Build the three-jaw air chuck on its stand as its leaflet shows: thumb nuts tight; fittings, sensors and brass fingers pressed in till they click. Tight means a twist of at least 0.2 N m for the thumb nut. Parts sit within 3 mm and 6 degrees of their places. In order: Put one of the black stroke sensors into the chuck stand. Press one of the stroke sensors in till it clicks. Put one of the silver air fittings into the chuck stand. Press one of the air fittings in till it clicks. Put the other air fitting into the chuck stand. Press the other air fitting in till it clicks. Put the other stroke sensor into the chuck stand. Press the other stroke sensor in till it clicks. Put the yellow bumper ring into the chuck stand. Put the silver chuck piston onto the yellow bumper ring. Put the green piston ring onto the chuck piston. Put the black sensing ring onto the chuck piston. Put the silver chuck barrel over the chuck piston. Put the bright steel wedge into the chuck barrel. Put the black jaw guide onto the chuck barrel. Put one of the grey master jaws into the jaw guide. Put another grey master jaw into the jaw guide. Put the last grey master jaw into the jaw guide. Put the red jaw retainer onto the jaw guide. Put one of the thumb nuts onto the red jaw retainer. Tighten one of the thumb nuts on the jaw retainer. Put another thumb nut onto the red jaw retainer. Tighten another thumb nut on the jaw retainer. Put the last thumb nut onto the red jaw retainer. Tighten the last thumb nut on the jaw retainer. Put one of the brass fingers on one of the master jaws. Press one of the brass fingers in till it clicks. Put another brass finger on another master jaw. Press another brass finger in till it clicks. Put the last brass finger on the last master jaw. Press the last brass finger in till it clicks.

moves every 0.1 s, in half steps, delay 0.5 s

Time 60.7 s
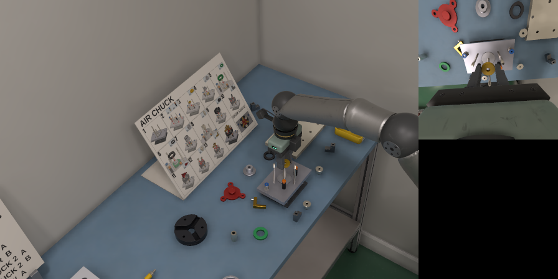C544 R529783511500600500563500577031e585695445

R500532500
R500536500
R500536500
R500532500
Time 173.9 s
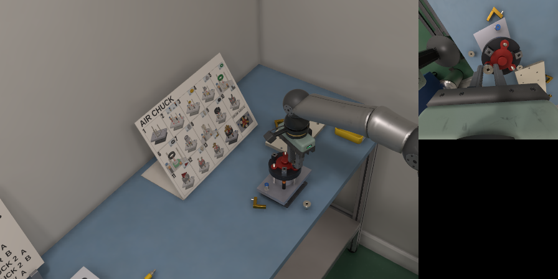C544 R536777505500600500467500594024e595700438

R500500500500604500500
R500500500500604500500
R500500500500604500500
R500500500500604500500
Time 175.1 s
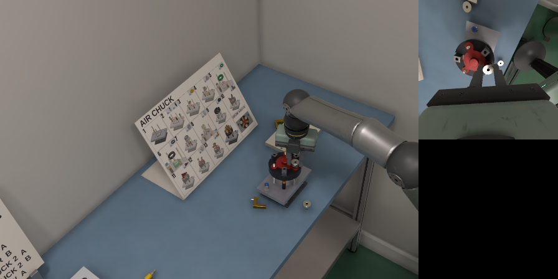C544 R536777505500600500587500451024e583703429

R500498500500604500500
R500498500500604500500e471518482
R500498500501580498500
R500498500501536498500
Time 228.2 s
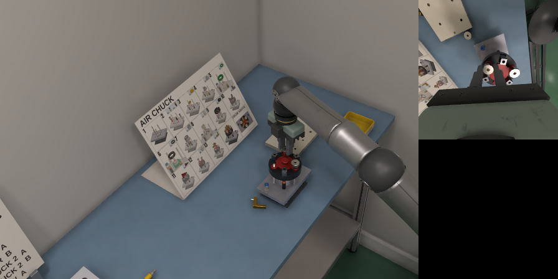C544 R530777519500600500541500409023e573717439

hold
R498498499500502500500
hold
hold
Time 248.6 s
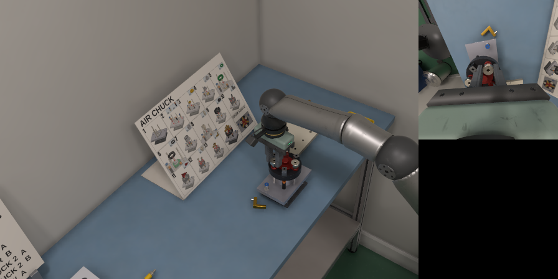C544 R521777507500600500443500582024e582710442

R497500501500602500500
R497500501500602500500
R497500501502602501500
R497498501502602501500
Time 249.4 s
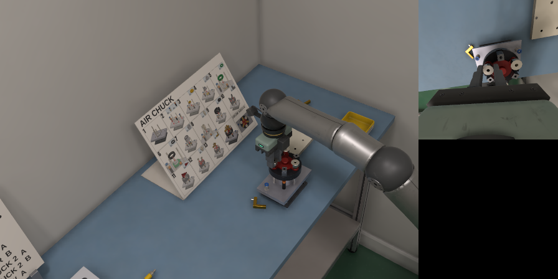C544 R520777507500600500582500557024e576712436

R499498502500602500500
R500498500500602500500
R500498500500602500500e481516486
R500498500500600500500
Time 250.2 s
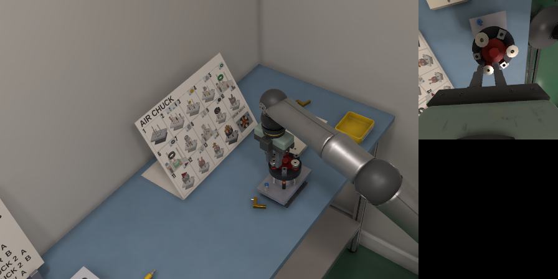C544 R520777507500600500556500417024e569716431

R500498500500536500500
hold
hold
R500498500500500500500
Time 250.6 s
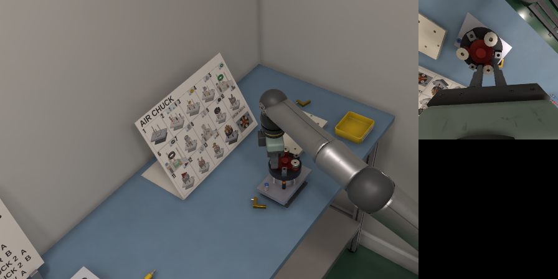C544 R520777507500600500481500402024e565719429

hold
R500498500500500500510
R500498500500500500509
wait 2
R500500500500476500500
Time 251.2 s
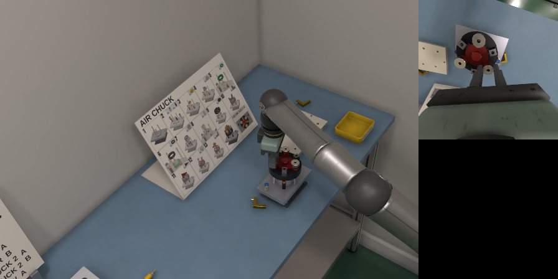C544 R520777507500600500466500406024e565720428

R500500500500434500500e505494503
R500500500500408500500
R500502500500400500500
R500500500500398500500
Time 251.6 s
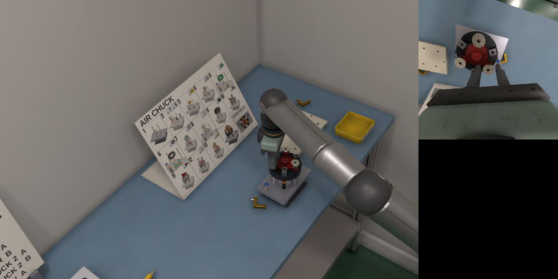C544 R520777507500600500466500406033e565720428

R500500500500398500500
R500498500500400500500
R500500500500398500500e514492508
R500500500500398500500
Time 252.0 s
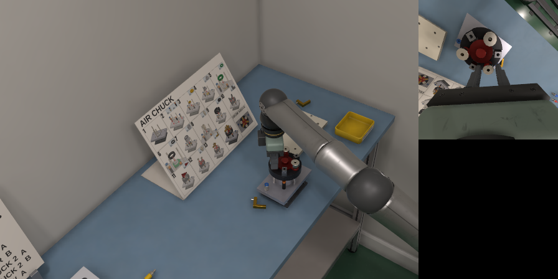C544 R520777507500600500518500402033e567718430

R501500498500398500500
R502498501500398500500
R500500500500398500500
R498502499500400500500
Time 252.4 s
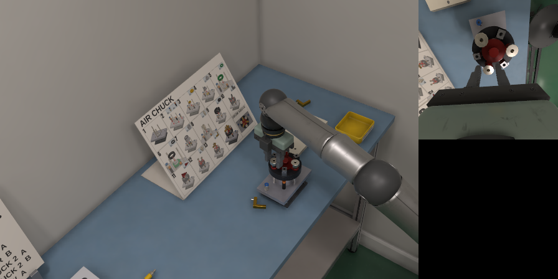C544 R520777507500600500582500443033e571715432

R500500500500400500500e511494509
R500498500500398500500
R500500500500398500500
R500500500500398500500
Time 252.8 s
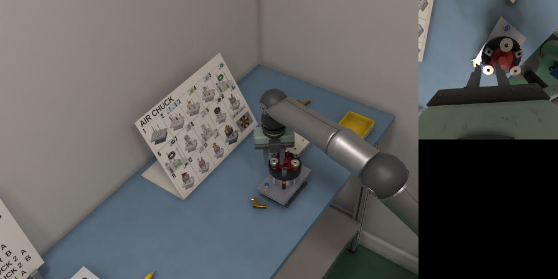C544 R520777507500600500598500519033e575712435

R500500500500398500500
R500500500500400500500
R500500500500400500500e508498510
R500500500500398500500
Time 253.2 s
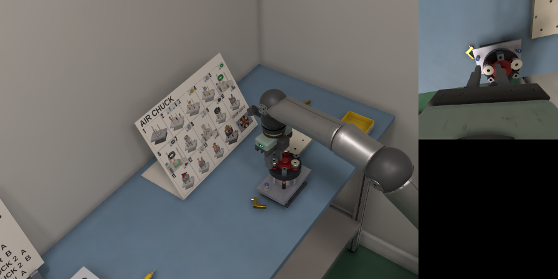C544 R520777507500600500556500583033e578711438

R500500500500398500500
R502500501500398500500
R500500500500398500500
R500500500500398500500
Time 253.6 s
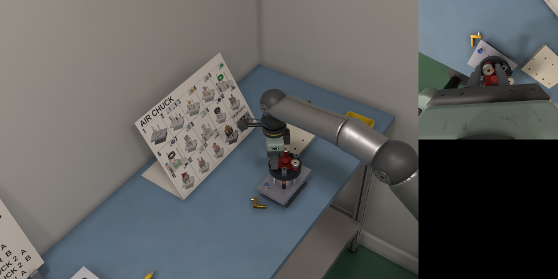C544 R520777507500600500481500598033e581710441

R500498500500398500500
R500498500500398500500
R500500500500398500500e509498508
R500500500500422500500
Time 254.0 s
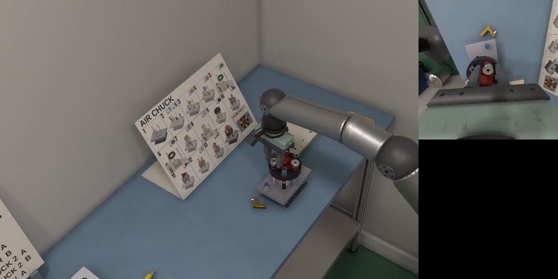C544 R520777507500600500417500556033e584709444

R498500499500464500500
hold
hold
R500500500500502500480
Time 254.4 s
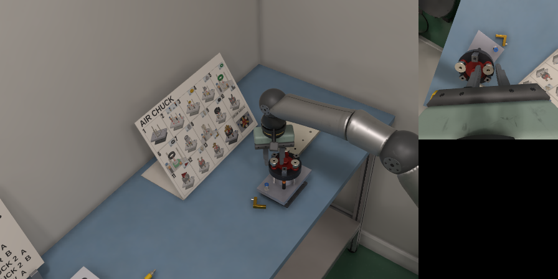C544 R520777507500600500402500480033e587709447

hold
hold
hold
R498500499499524502500
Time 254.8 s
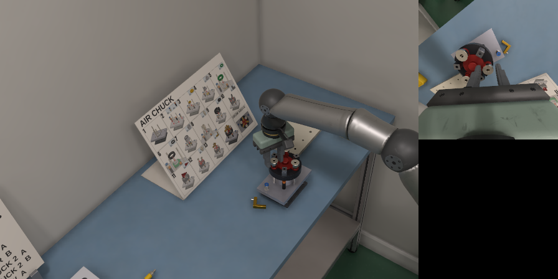C544 R520777507501600500410500455033e587709447

R498500499500566500500
R498500499500592500500
R498500499502600501500
R498500499502602501500
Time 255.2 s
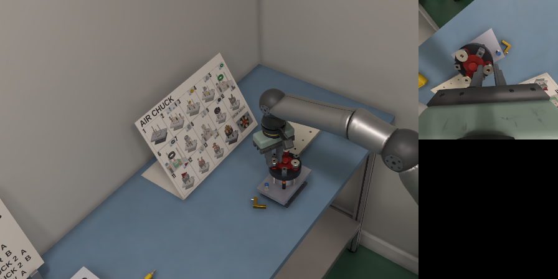C544 R520777507501600500410501456023e587709447

R498500499500602500500
R498500499500602500500e483504482
R498500499500602500500
R498500499500602500500
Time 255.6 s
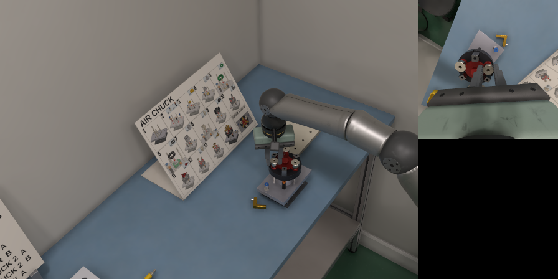C544 R520777507500600500401500517023e585709445

R498500499500600500500
R498500499500600500500
R498500499502602501500
R498500499500602500500e483506482
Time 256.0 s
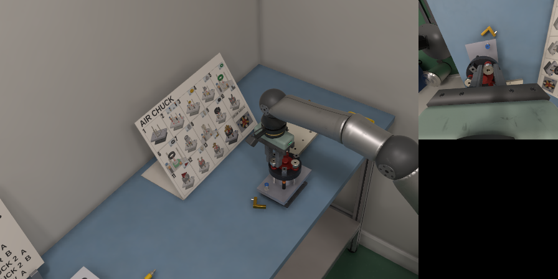C544 R520777507500600500443500582023e582710442

R498500499500602500500
R498500499500602500500
R498500499500602500500
R498500499500602500500
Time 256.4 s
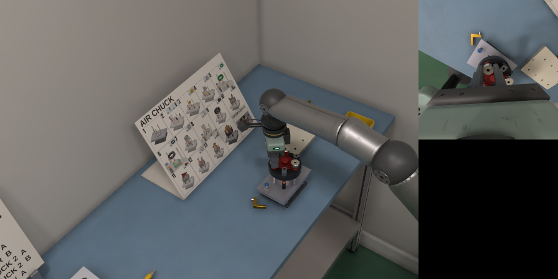C544 R520777507500600500517500598023e580710439

R500500500500602500500e482510484
R500500500500600500500
R500500500500602500500
R500500500500602500500
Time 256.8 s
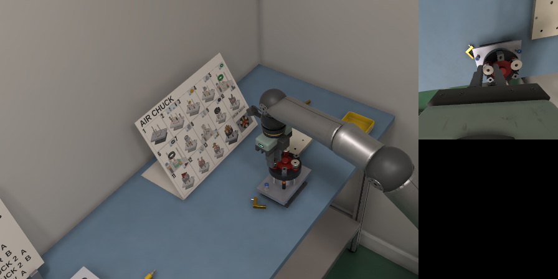C544 R520777507500600500582500557023e576712436

R500500500500602500500
R500500500500602500500
R500500500500602500500e480516487
R500500500500602500500
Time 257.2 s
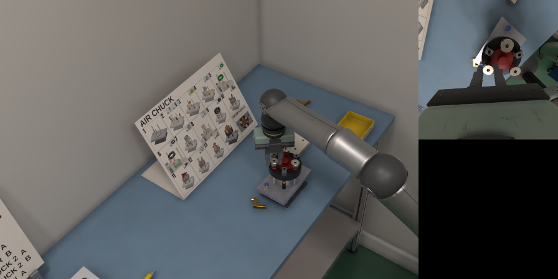C544 R520777507500600500598500481023e572714433

R500500500501602498500
R500500500500600500500
R500500500500600500500
R500498500500578500500
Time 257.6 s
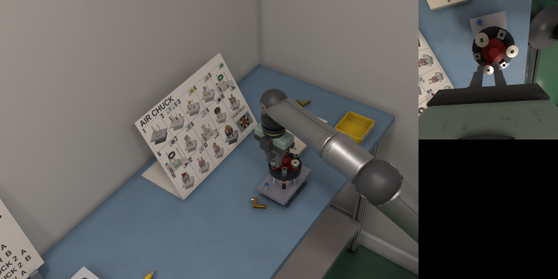C544 R520777507500600500556500417023e569716431

R500498500500536500500
hold
hold
R500498500500500500500
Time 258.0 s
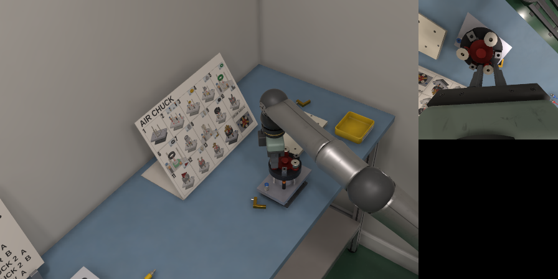C544 R520777507500600500481500402023e565719428

hold
R500498500500500500510
R500498500500500500509
hold
R500502500
R500502500500476500500e497502501
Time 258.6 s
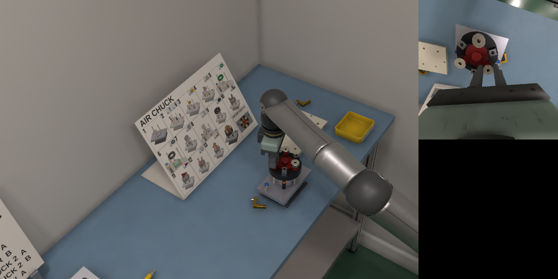C544 R520777507500600500466500406023e565720428

R500500500500434500500
R500500500500408500500
R500500500500400500500
R500500500500398500500
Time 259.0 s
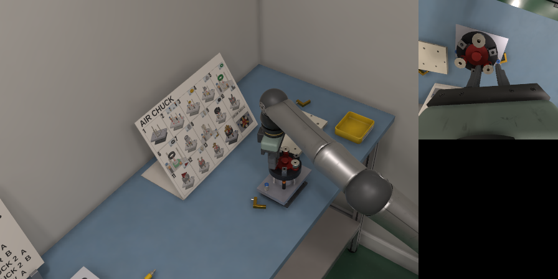C544 R520777507500600500465500406032e565720428

R500500500500398500500
R500498500500398500500e512492507
R500500500500398500500
R500500500500398500500
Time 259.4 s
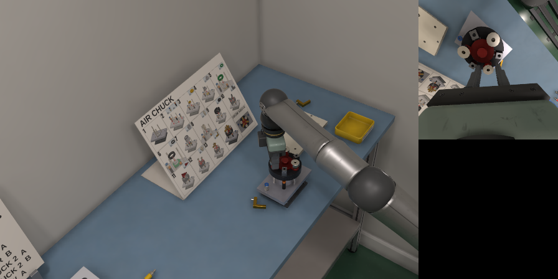C544 R520777507500600500527500404032e567718430

R502500501500400500500
R500500500500400500500
R500498500500398500500
R500500500500398500500
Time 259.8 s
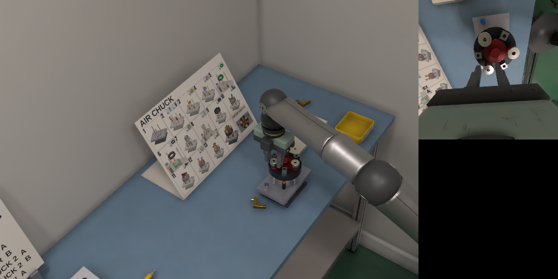C544 R520777507500600500588500452032e571715432

R498500499500398500500e511494509
R500500500500400500500
R500500500500400500500
R500500500500398500500
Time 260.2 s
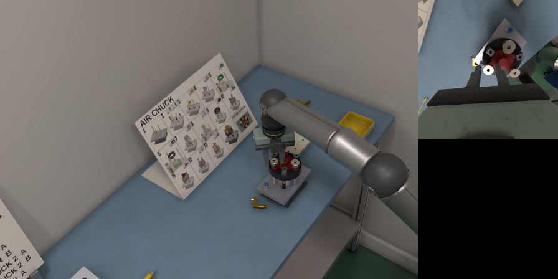C544 R520777507500600500596500528032e575712435

R500500500500398500500
R500500500500398500500
R500500500500398500500
R500500500500398500500e509498508
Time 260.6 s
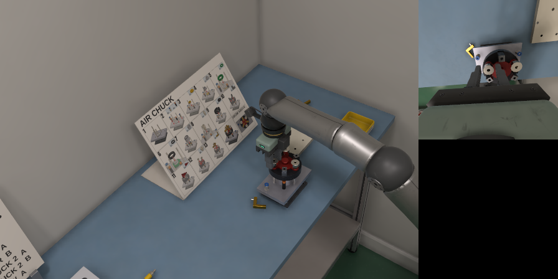C544 R520777507500600500548500588032e578711438

R500500500500400500500
R498500499500400500500
R502500501500398500500
R500500500500398500500
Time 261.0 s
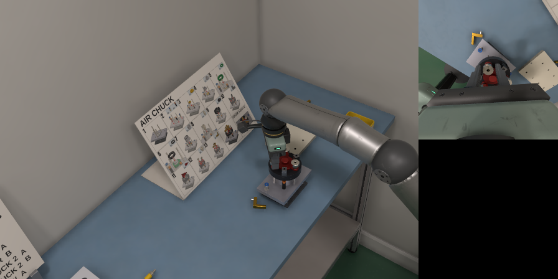C544 R520777507500600500471500596032e581710441

R500498500500398500500
R500498500500398500500
R500500500500398500500
R500500500500424500500e506498506
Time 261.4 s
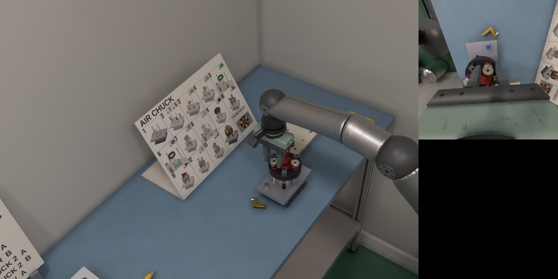C544 R520777507500600500412500547032e584709444

R500500500499466502500
R500500500499492502500
hold
R500500500500500500480
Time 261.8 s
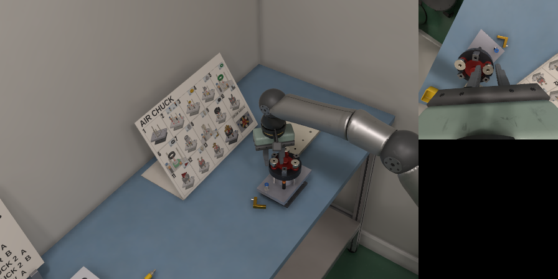C544 R520777507500600500405501470032e587709447

hold
hold
hold
R498500499500524500500
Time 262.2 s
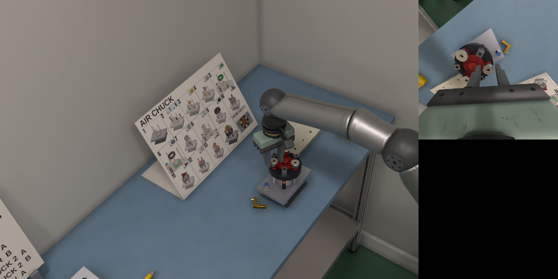C544 R520777507500600500410500456032e588709447

R498500499500566500500
R498500499500594500500
R500500500500600500500
R498500499500600500500
R498500499500602500500
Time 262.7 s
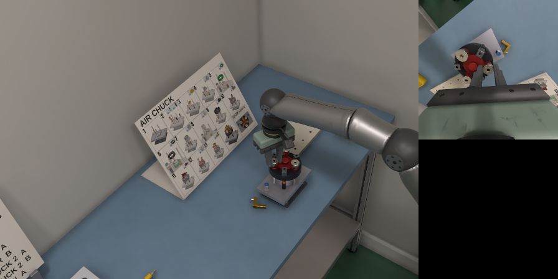C544 R520777507500600500409500458024e587709447

R498500499500602500500e481504481
R498500499500602500500
R498500499500602500500
R498500499500600500500
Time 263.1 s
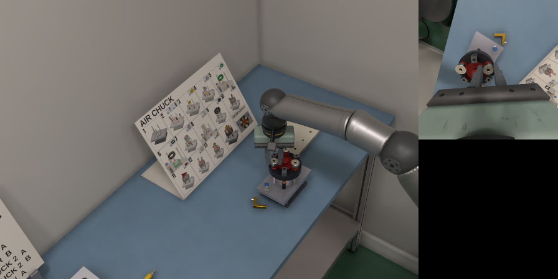C544 R520777507500600500404500527024e585709444

R498500499500602500500
R498500499500602500500
R498500499500602500500
R498500499500602500500e479510485
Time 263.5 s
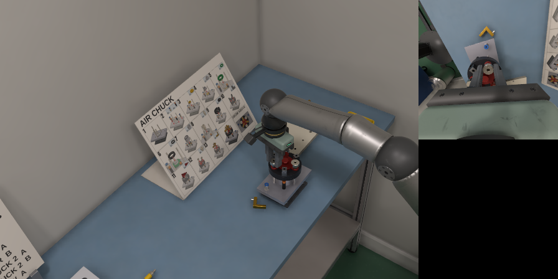C544 R520777507500600500451500587024e582709441

R498500499500602500500
R498500499500600500500
R498500499500600500500
R500500500500602500500
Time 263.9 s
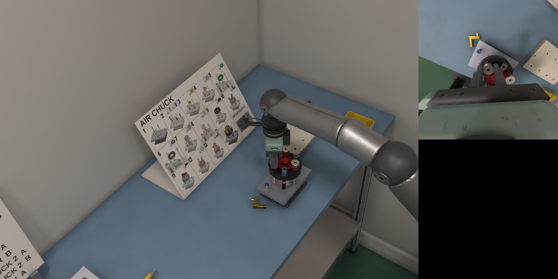C544 R520777507500600500527500596024e579710438

R500500500500602500500
R500500500500602500500e481512486
R498500499500602500500
R498500499500602500500
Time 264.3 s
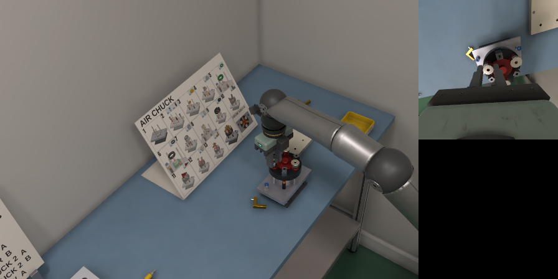C544 R520777507500600500587500548024e575712435

R500500500500600500500
R500500500500602500500
R500500500500602500500e480514487
R500500500500602500500
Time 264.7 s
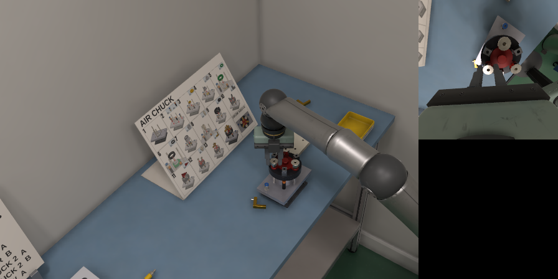C544 R520777507500600500596500472024e571715432

R500500500500602500500
R500500500500600500500
R500500500500578500500
R500500500500536500500
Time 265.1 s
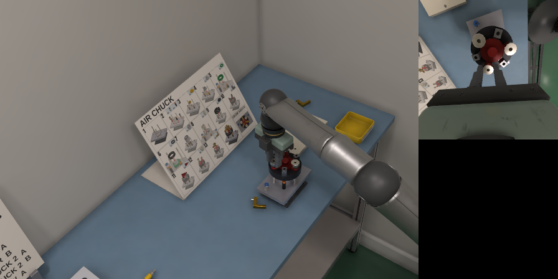C544 R520777507500600500548500412024e568717430

R500500500500508500500
hold
hold
R500500500500500500510
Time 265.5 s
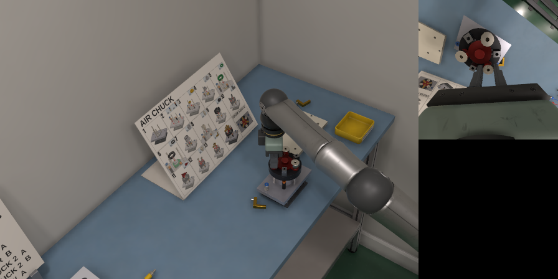C544 R520777507500600500474500403024e565720428

R500500500500500500509
hold
hold
R500500500500476500500
R500500500500434500500e505496503
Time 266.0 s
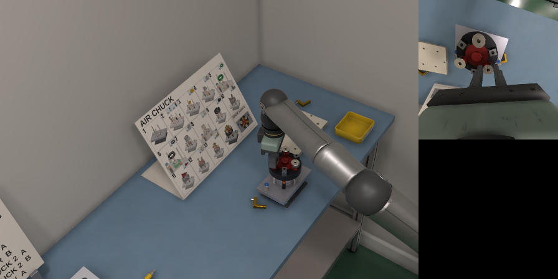C544 R520777507500600500465500406024e565720428

R500498500500408500500
R500500500500400500500
R502498501500398500500
R500500500500398500500
